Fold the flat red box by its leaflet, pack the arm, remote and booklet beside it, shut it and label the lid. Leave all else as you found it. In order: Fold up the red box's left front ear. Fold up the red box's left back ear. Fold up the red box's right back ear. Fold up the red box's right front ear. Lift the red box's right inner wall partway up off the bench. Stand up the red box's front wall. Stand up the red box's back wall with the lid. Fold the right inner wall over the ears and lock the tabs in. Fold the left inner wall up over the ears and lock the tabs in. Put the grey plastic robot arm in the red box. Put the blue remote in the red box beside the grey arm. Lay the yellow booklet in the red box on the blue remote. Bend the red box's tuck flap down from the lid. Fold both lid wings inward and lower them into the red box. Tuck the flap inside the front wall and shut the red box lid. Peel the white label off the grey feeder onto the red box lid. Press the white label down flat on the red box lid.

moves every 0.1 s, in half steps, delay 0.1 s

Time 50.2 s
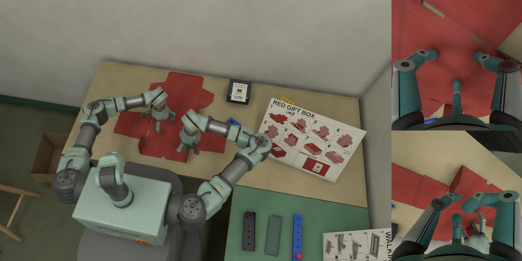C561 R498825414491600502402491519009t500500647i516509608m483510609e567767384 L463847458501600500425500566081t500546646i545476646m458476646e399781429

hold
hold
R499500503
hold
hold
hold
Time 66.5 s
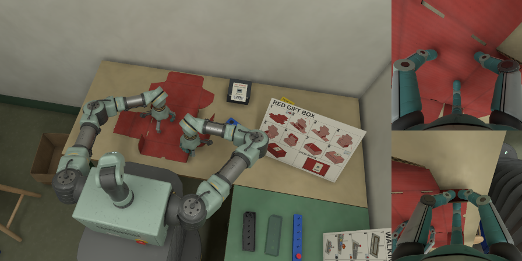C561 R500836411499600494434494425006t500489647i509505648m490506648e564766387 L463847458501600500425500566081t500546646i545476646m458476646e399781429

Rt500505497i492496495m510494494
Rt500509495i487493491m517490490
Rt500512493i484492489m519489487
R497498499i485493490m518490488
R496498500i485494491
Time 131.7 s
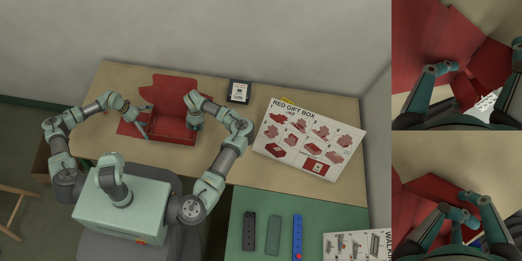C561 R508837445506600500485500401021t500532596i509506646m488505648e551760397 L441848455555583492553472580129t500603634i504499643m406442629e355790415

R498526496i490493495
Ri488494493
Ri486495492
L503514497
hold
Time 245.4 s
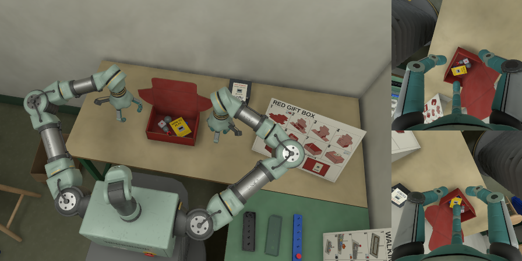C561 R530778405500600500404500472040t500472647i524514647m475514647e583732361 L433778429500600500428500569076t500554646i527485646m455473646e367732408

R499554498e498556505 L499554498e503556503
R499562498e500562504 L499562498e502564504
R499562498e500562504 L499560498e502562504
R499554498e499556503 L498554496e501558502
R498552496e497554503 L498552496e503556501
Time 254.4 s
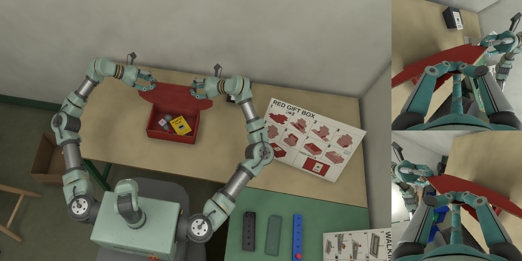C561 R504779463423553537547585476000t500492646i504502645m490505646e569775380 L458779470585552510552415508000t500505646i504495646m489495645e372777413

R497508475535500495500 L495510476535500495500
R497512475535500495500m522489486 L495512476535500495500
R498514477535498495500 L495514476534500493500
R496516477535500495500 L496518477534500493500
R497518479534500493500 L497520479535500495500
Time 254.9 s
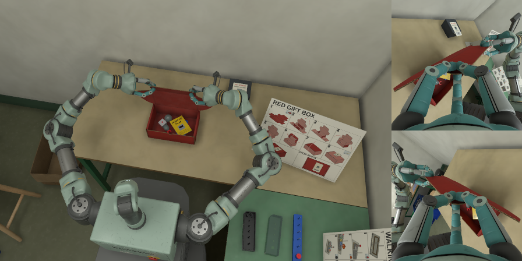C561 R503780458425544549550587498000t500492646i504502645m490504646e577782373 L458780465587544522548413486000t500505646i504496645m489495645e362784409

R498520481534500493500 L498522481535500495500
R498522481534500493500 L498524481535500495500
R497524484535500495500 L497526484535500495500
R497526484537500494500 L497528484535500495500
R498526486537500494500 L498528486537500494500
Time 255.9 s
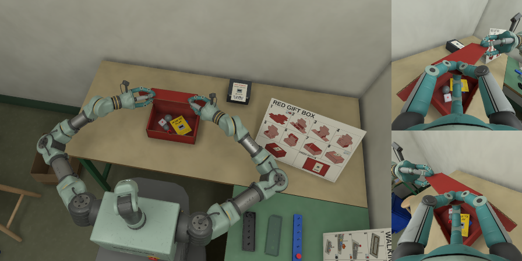C561 R502788452428518567558570543000t500492646i504501645m491504646e586798361 L457788459590518541541430441000t500505646i505496646m490495645e350802400

R499526494547500492500 L499530494545500493500
R500528496547500492500 L498530496547500492500
R500528496548498494500 L501530497548500494500
R499526498546498494500 L500530500545500493500
R500526500543500493500 L501528502543500493500
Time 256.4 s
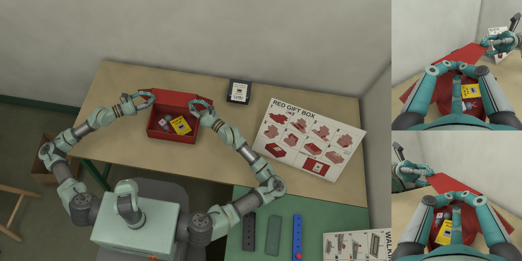C561 R502793451428499569560548564000t500492646i505501645m491505646e587808356 L457793458590498543537452421000t500505646i505496646m490495645e348812395

R501520502535502495500 L501524502532500494500
L501514502521498497500
hold
hold
L499502498500500500500
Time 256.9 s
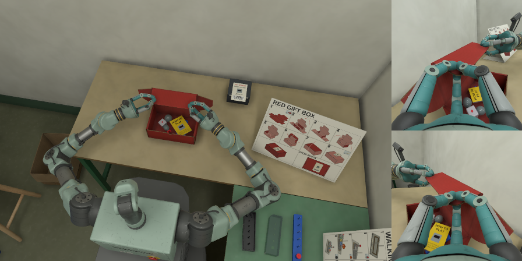C561 R502797452428488568562534571000t500492646i505501645m491505646e583820355 L457796459590487542536466413000t500505646i506496646m490495645e350821393

hold
hold
hold
R499490498487500501500t500511494i486493491m515492491 L501494497486500502500t500489494i487508491m512507492
R498482496473500504500t500503499i496498498m504497498 L501486497474500505500t500497498i496502498m504502498
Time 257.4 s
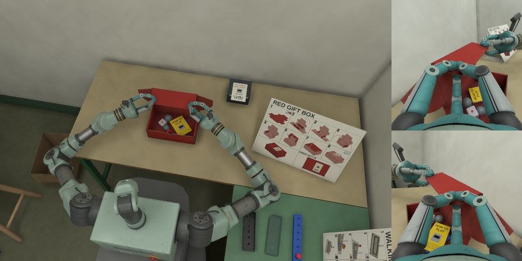C561 R502797451428488568562534571000t500492646i505501645m491505646e583820355 L457796459590487542536466413000t500505646i506496646m490495645e350822392

R500470496459500506500t500499500i501500500m499500500e527402512 L500474496459500508500t500501500i501500500m499500500
R500466496451500507500t500498500i502501500m498501500 L500468496451500509500t500502500i502499500m498499500
R499462498443500511500t500497499i503502499m498501499 L500464500442500509500t500503500i502498500m497499500
R502460504439502510500t500496499i504503500m497502499 L502460504439500510500t500505500i504497500m496498500
R502458508437502511500t500488500i514509500m489506499 L502458508434500510500t500515500i512492500m488493501
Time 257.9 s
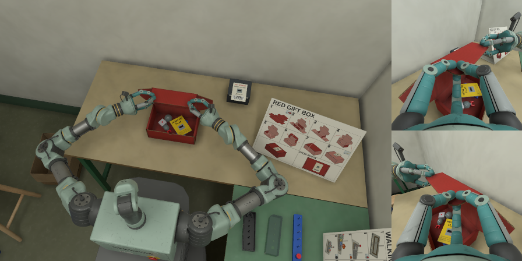C561 R502792452428506569559557557006t500488646i507502645m488506647e588804357 L457791459590506543538443428006t500509646i509495646m488493646e347808396

R501458511436500509500t500485500i517511501m487508500 L502458510435500512500t500522499i519489500m486492501
R511460499444500508500i514509501m490506500 L489458505445500510500t500522499i517490500m490494501
R529460482460500505500t500494500 L466460493461500507500t500511499i508496500m497498500
R550460466473500504500 L442460485474500505500t500500501i501500500
R562458458479500503500 L426458479479500503500t500496501
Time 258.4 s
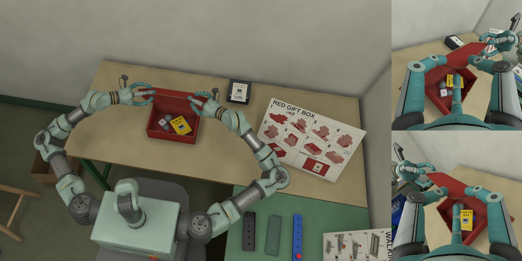C561 R505784452427528563555578529039t500473646i524513646m476514646e587792361 L454784460589528536543422455045t500533646i526485646m475486647e349795401

R568468471467504504500i500501500 L425468495468496508500t500496501
R573488495447510504500 L428486520449490512500
R575506521430514506500 L437506544431486518500
R572520537421518505500 L444520556424482521500
R568524544418518504500 L449526563422482522500
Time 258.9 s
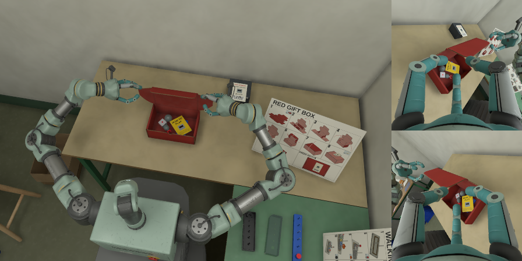C561 R520782449429546554553585498040t500472646i524514646m476514646e589784358 L439782463584545529551415485040t500528647i525486646m476486646e345786398

R566526543418518502500 L451528562420480523500
R560524541424518502500 L454526558426482521500
R553522535432516500500 L460522551434484519500
R538514525450512501500 L472514535454488514500
R520506511
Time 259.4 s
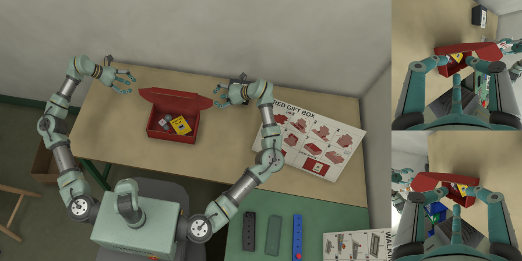C561 R534788458433568530548570447040t500472646i524514646m476514646e577772372 L429788475573568507561430536040t500528647i525486646m476486646e360773407

R507500501 L493500503491496504500
hold
hold
hold
L501498497
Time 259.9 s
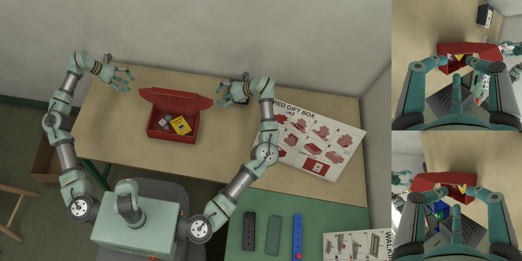C561 R535789459434570526546566441040t500472646i524514646m476514646e572768376 L427789477571570504562434542040t500528647i525486646m476486646e366770410

hold
L502498495
R498498496
L502498495
hold
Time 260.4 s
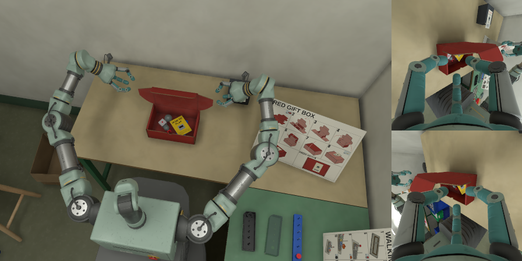C561 R535789459434570526546566441040t500472646i524514646m476514646e572768376 L428789477571570504562434542040t500528647i525486646m476486646e366770410

hold
R497500497 L503500497
R484514503504502498500 L515512500504500500500
R469528510508504498500 L531528501508502498500
R457542513508504498500 L546542503510502498500
R455546516506502499500 L550548504508500498500
R458542515504502500500 L546542503
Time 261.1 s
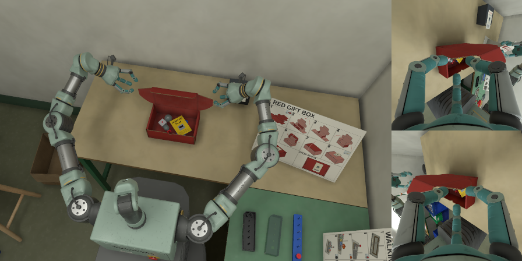C561 R531793461435570529546567442040t500472646i524514646m476514646e573772376 L432793477572569506562432539040t500528647i525486646m476486646e366773410

R462534513 L538536500
R469528510 L530528499
R475522507 L528522498
R482514504 L519514498
L510506498
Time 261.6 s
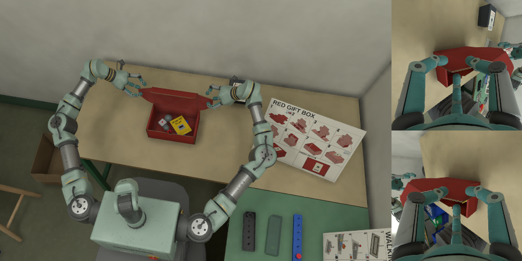C561 R524802464435569531546568443040t500472646i524514646m476514646e572778378 L440801478572569507562431538040t500528647i525486646m476486646e369779412

R497500499
hold
hold
Rt500504500i497498500m503498500 Lt500496500i497501500m503502500
Rt500505500i496497500m504498500 Lt500495500m504502500
Lt500495500i496502500m504502500
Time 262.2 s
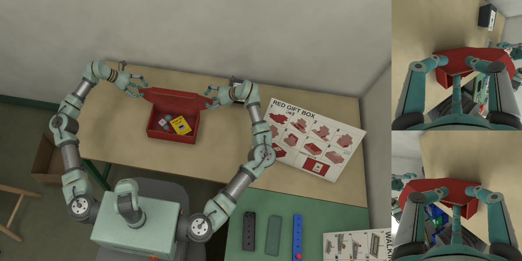C561 R523802465435569531546568443036t500474646i523513647m477513646e572778378 L441802479572569507562431538037t500526647i524487646m477487646e369779412

Rt500505500i496498500m504498500 L500498496t500495500i497502500m504502500
Rt500504500i496498500m504498500 Lt500495500i497502500m504502500
Rt500505500i496498500m504498500 Lt500495500i497502500m504502500
Rt500505500i496498500m504498500 Lt500495500i497502500m504503500
Rt500505500i496498500m504498500 Lt500495500i497502500m504503500
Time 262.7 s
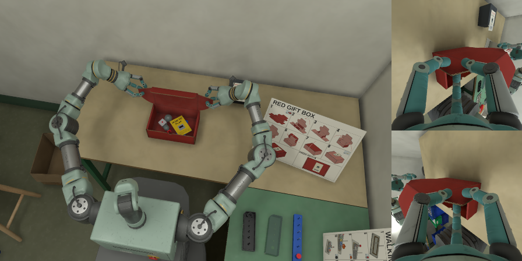C561 R523802465435569531546568443022t500482646i517510647m483510646e572778378 L441802478572569508562431538023t500518647i519489646m484490646e369779412

Rt500505500i496498500m504498500 Lt500495500i496502500m504503500
Rt500505500i496497500m504498500 Lt500495500m504502500
Rt500505500i496497500m504497500 Lt500495500i496502500m504502500
Rt500505500i496497500m504497500 Lt500495500i496502500m504502500
Rt500505500i495497500m504497500 Lt500495500m505503500
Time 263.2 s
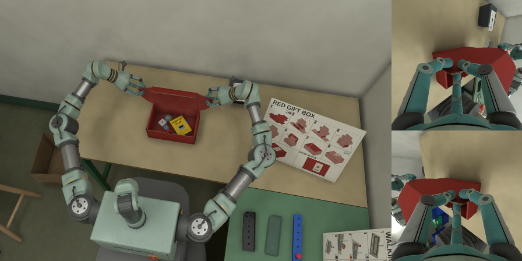C561 R523802465435569531546568443009t500489646i512507647m488507647e572778378 L441802478572569507562431538011t500511647i514492646m488493647e369779412

R498498496t500505500i495498500m504497500 Lt500495500i496502501m501500500
Rt500505500i495497500m500500499 Lt500495499i496502500
R498498496i495497499m500500499 Li496502500
Rt500507496i492496495m509495495 Lt500497499i495503500
Rt500512492i485492489m517490490 Li496503500
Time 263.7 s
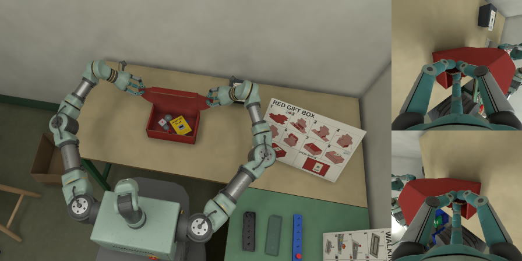C561 R523802465435569531546568443003t500493648i507504648m488507647e572778378 L441802478572569507562431538005t500506647i509494647m488493647e369779412

Rt500516489i480488484m523487485 Li495503499
Lt500495498i495503497m506504497
Ri481489486m521488486 Lt500489494i488507492m514508492
Lt500483490i481511486m521512487
Lt500483489i481512485m521512486
R500496496 L498496496t500483490
L498496495t500483490i481512486
R499496494
R499496494 L498496495
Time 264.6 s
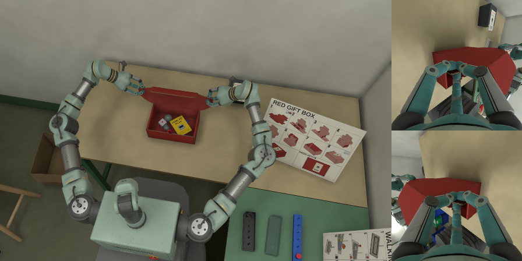C561 R523802465435569531546568443000t500494646i506503646m491505646e572778378 L441802478572569507562432538000t500505647i506496646m490494646e369779412

R499498494 L499498494
R499498494 L499498494
R499498494 L499498494
R499496494 L499498494
R499496494 L499498494
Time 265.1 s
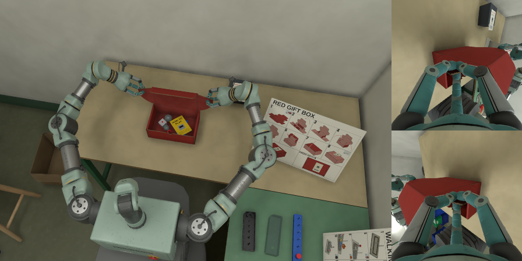C561 R523802464435569531546568443000t500494646i506503646m491505646e573778378 L441802478572569507562431538000t500505647i506496646m490494646e368779412

R498498492499502498500 L498498492500498500500
R496498486497512497500 L498498486497488503500
R494496481494522496500 L497496479495478504500
R491496476490532498500 L499496474492468506500
R488496475490536498500 L501496473492464506500
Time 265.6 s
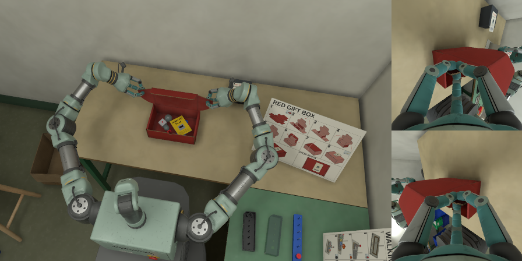C561 R522803463438571533543567439000t500494646i506503646m491505646e574778376 L441802476570570510561433542000t500505647i506496646m491494646e365780411

R487496475488536499500 L504496474490464507500
R486496478488536499500 L505496473489464505500
R484496479488536499500 L510496474489464505500m519513486
R482498480487536500500m519487487 L512498473488464503500
R478496481487536501500e499480498 L514498474488464503500e498482496
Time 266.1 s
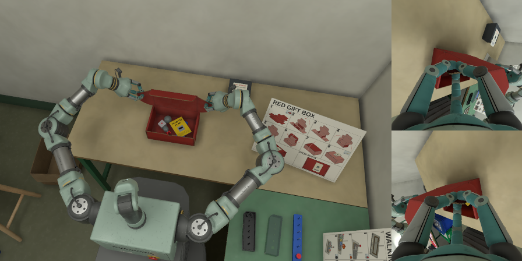C561 R521802458450575543524560424000t500495646i507503646m492507646e579776370 L441802471562575524548440564000t500504646i507496646m492493646e358778407

R476496482488536503500m519486487 L517498475487464501500m518514487
R475496483488536503500 L518498476487462501500
R475498485488536503500 L518498476487462500500
R474498487486536504500 L519498478487464500500
R474498487487536506500m520487486 L521500479485464500500
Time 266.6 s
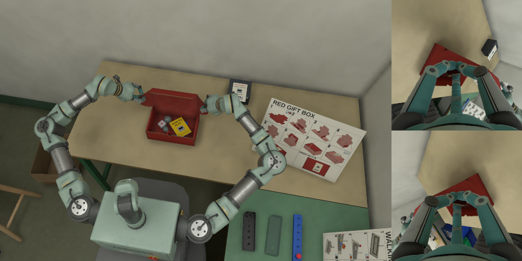C561 R518802455460578548503554416000t500495646i506504646m491506646e579772369 L442802467554578533531446578000t500504646i506495646m491493646e357775406

R474500487487536506500 L522500481486464498500m520513486
R475500489488538508500 L522500481486462498500
R474500492488538508500 L523500483487462495500
R474500492489536509500 L521500484485462496500
R473500495489536509500 L522500486487464495500
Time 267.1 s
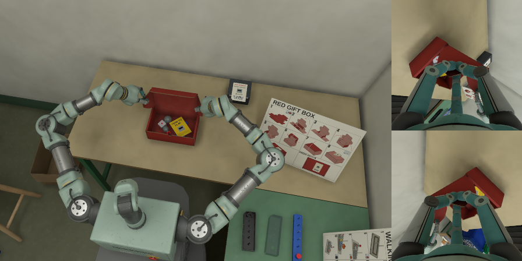C561 R513802453471581551474545414000t500495646i506504646m491506647e576769372 L446802464545580539504454589000t500504646i506495646m491494647e361772407

R473500495491536509500 L523500487487464495500
R474500496492538510500 L525500487486464493500
R474500496492538510500 L525502488488462492500
R473500499492538512500 L526502490488462492500
R473502499494534511500 L525502488491464491500
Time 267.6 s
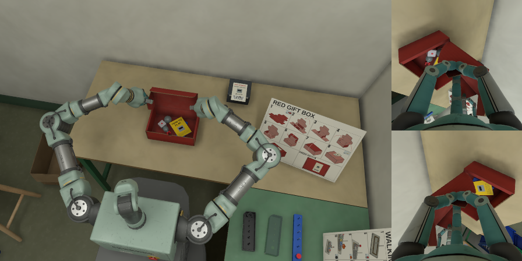C561 R510802452478582553451538422000t500495646i506503646m490506647e574767374 L450802462538582543479462590000t500504646i506496646m490493647e365770409

R481508491501522511500 L519508483497478488500
R486514480509506511500 L509514476505494487500
R492520473514496511500 L500520471509506485500
R493524470516490510500 L497524469513512485500
R494526472516488510500 L497526470513512485500
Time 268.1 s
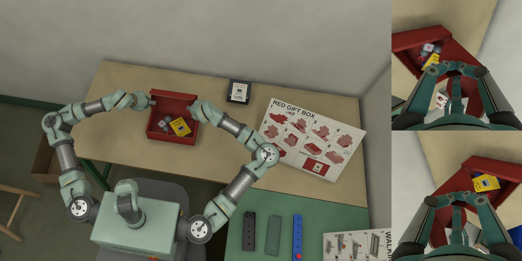C561 R507804449480578560437536431000t500495646i506503646m490506648e576771373 L452803458539578550463464586000t500504646i505496646m489493648e362774409

R494528472518486510500 L497528470513514485500
R495530474518484510500 L498530472511516486500
R495532476517484508500m523486484 L497532475511516486500
R496532477517484508500 L498532477512516488500
R496534477516484506500 L498534477514516487500
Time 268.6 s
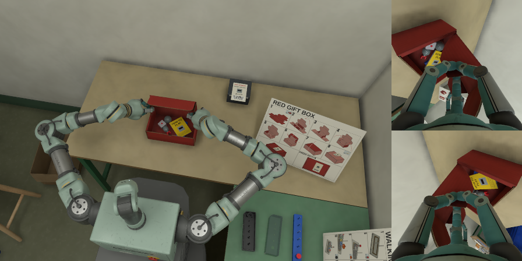C561 R506807444470568567440541431001t500495646i505503646m489507648e582779368 L450807453550568553465459584001t500504646i505496646m488492648e355782405

R497536479516484506500 L499534478515518489500
R496536482515482504500 L497536479516518491500
R496536482517482503500e519540469 L498536481516518493500
R496534482519482502500 L498536481516518493500e472540473
R497536484518484501500 L499536483515516493500
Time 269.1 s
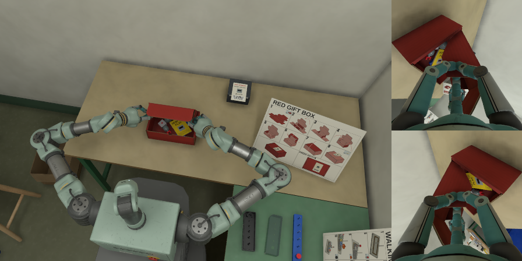C561 R506813440461558571445548431001t500495645i505504646m488508649e587788361 L449813449560558555470452582002t500504646i505495646m487491649e347792399

R498534486518484501500 L500534485515516495500
R497526488 L501526488512512497500
hold
R495506498
L504504498
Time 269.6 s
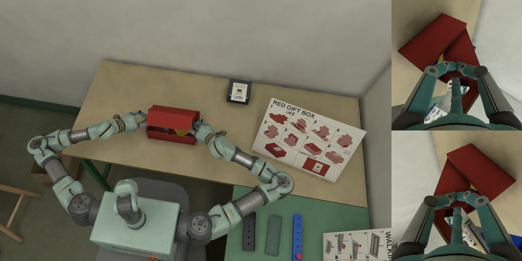C561 R506819438455550574450555433001t500495645i505504646m488508649e590794355 L448818447566550556475444579002t500504646i505495646m487491649e342798394

L504504498498504501500
hold
hold
hold
Rt500509495i488492491m520487486
Rt500484503i510505501m497500497
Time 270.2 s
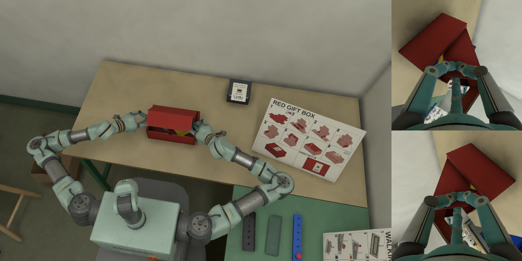C561 R506819437455550574450555433001t500495645i505504646m488509649e590794354 L448819447567550556475444579002t500504646i505495646m487491649e342798394

R496502502t500459503i534519503m474514499
Rt500447502i540522503m461522498
Rt500454497i533518501m464522498 Lm525515482
Rt500478497i525515497m479512497
Rt500494499i521513497m492505498
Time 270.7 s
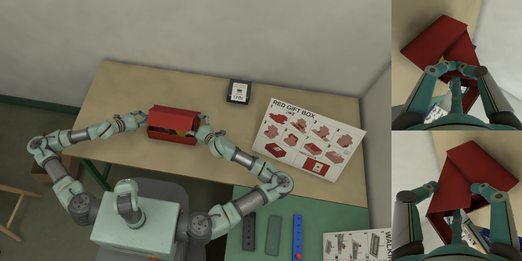C561 R506819438454550574451555432082t500445648i536520648m456525648e590794355 L449819447567550555476444579002t500504646i505496646m487492649e342798394

R501504497t500502501i521514497
Ri520514497
Ri520515497
Ri506505499
Ri495497501
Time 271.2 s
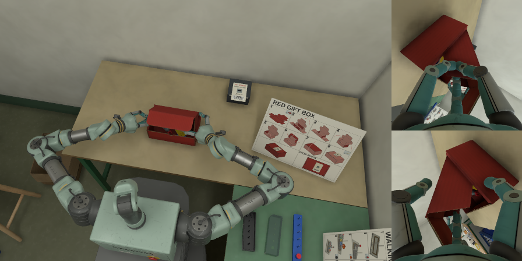C561 R506819438454550573451555432109t500440647i559534645m448530646e590794355 L449819447567550555476445580001t500504646i505496646m487492649e342798395

Ri492495502
R501498497i493496502
R502498499
R504498498
hold
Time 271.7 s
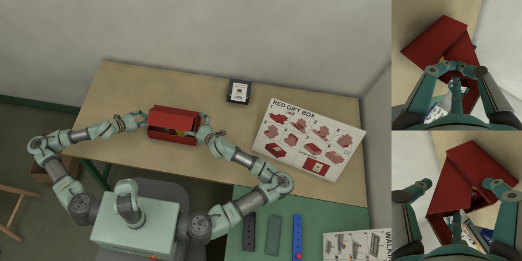C561 R506819438454550573451555432105t500440647i553531647m448530646e590794355 L449819447567550555476444580001t500504646i506496646m487492649e342798395

R504498498
R502500499
R503500501
R500496487
R497492464
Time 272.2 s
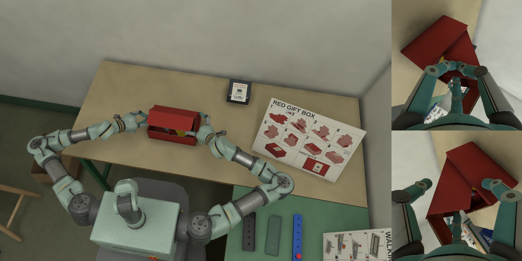C561 R506820438454550573451555432104t500440647i552530647m448530646e591794354 L449819447567550555476444580001t500504646i506496646m487492649e342798395

R507486442
R529482434
R559474440497500499500
R582466454495504498500
R584446482483512497500
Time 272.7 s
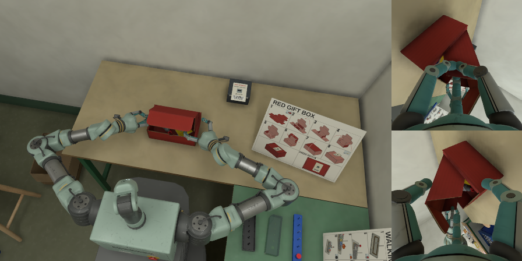C561 R510817428455551573451555432104t500440647i552530647m448530646e595793345 L449819447567550555476444580001t500504646i506496646m487492649e342798395

R567422516467524495500 Lm524514483
R542400544452536496500e467404577 L500500500
R523390560442542493500
R499392560437546491500
R468402556432550491500
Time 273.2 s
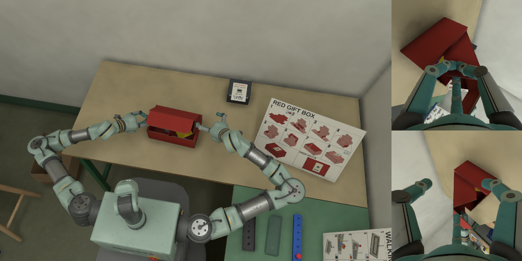C561 R524802431469569566440539430104t500440647i552530647m448530646e594778348 L449819447567550555476444580001t500504647i506497646m488492648e343798395

R431424547432552491500
R399450539434550490500
R379470529439548491500
R373482525440546490500
R374490522448542491500
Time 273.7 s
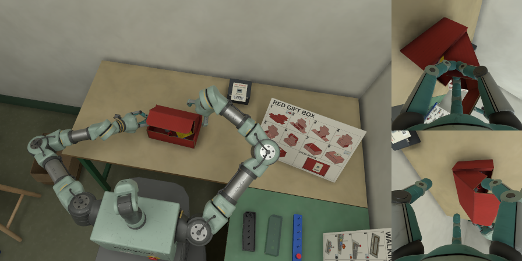C561 R511789441491594532419512443104t500440647i552530647m448530646e566752375 L449819447567550555476445580001t500504647i506497646m488492648e343798395

R379498520455536494500
R389508518467526495500
R404520515479516498500
R416530514488508499500
R426536512
